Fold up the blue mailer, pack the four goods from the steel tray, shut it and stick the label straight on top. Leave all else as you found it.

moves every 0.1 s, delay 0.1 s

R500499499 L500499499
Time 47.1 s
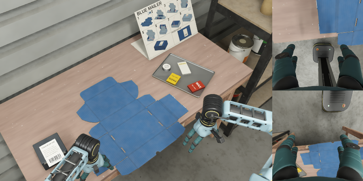C551 R564748386500600500415500448112t519434631i519566631m481566631r481434631e636706363 L457767359500600500585500552112t519566631i519434631m481434631r481566631e431699288

R500497499 L500497499
R500492499e499492501 L500492499e500493501
R500487498e499486501 L500487498e500488501
R500486498e499485501 L500487498e500486501
hold
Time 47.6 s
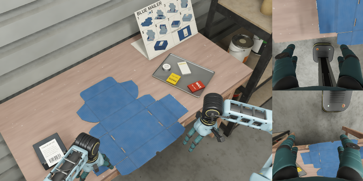C551 R564746386500600500415500448112t519434631i519566631m481566631r481434631e636704363 L457765359500600500585500552112t519566631i519434631m481434631r481566631e431697288

hold
hold
hold
B503497501
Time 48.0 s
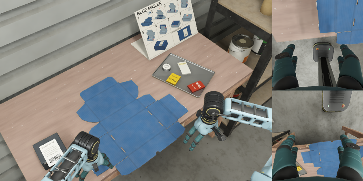C551 R564744386500600500415500448112t519434631i519566631m481566631r481434631e636702363 L458763359500600500585500552112t519566631i519434631m481434631r481566631e431695288

B509490503
L500499500 B517480507
B525470510
B533462512
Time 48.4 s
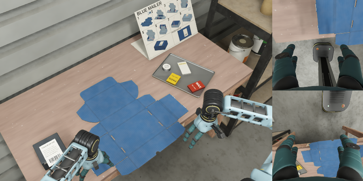C551 R564744390500600500415500447112t519434631i519566631m481566631r481434631e636702369 L458763362500600500585500553112t519566631i519434631m481434631r481566631e433695292

B538456514
B542452516
B544450517
B545450517
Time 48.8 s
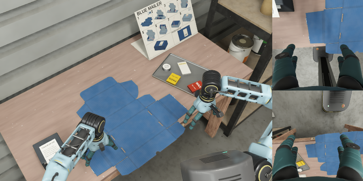C551 R566744417500600500418500443112t519434631i519566631m481566631r481434631e640702402 L462763384500600500582500557112t519566631i519434631m481434631r481566631e441695314

B544451517
B541454516
B536459514
B529466511
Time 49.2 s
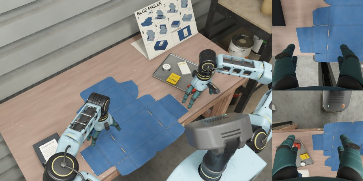C551 R567744441500600500420500440112t519434631i519566631m481566631r481434631e641702424 L464763403500600500580500560112t519566631i519434631m481434631r481566631e445695330

B522474508
B514483505
hold
hold
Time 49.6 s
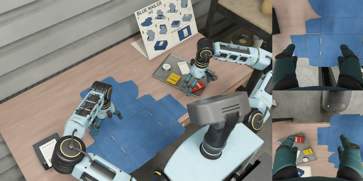C551 R567744456500600500422500438112t519434631i519566631m481566631r481434631e641702441 L465763416500600500578500562112t519566631i519434631m481434631r481566631e448695341

hold
hold
hold
hold
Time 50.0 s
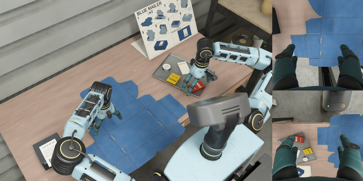C551 R567744455500600500422500438112t519434631i519566631m481566631r481434631e641702441 L465763415500600500578500562112t519566631i519434631m481434631r481566631e448695342

hold
hold
hold
hold
